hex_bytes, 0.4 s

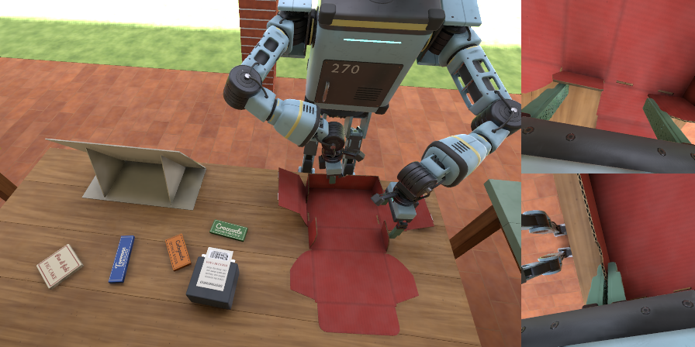R 254 812 606, 17 98 -5, -6 -4 -100, 3. L 403 796 439, 0 100 0, 5 0 100, 110. Base. Camera 867, 0 79 62, 100 0 0

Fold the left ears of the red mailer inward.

800800800800800800FFF7BA6EB84D800800800000800800800
